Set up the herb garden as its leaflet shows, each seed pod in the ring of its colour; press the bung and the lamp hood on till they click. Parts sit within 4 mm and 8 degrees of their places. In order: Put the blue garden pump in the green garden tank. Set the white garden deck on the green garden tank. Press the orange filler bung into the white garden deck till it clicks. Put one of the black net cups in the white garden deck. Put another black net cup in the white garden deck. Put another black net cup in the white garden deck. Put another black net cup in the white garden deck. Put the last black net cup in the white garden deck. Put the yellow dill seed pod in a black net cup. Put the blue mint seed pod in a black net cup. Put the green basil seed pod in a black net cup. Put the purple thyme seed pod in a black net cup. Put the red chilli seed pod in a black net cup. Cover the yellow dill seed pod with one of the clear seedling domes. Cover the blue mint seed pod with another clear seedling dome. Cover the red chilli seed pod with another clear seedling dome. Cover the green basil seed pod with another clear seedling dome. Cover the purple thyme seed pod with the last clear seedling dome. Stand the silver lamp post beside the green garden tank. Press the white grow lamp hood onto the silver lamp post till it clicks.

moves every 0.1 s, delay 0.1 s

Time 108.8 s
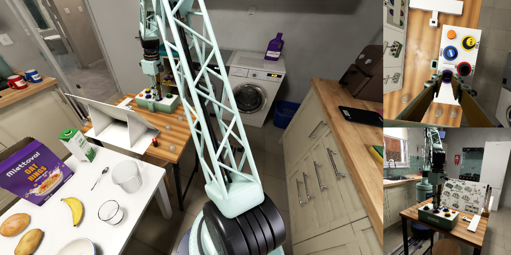C544 R444637473500600500536501593036e483490381

R500495500
R500487500
R506478492
R516473479501499501500
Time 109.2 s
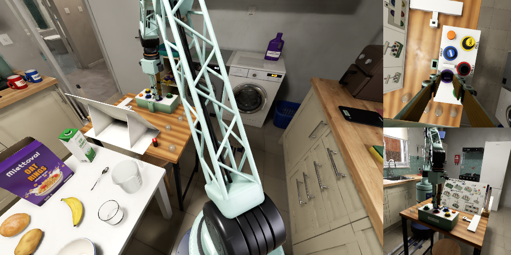C544 R444635473499600500536500593040e484489380

R526474463501497503500
R532480450501497504500
R531489441500497504500
R527495436500496503500
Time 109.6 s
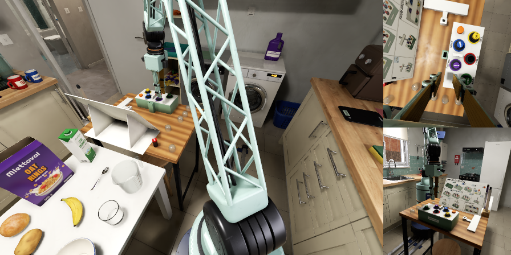C544 R454625459496600502533499594040e493474366

R520500434499496503500
R513504432499496503500
R506507431498496504500
R498510430498496504500
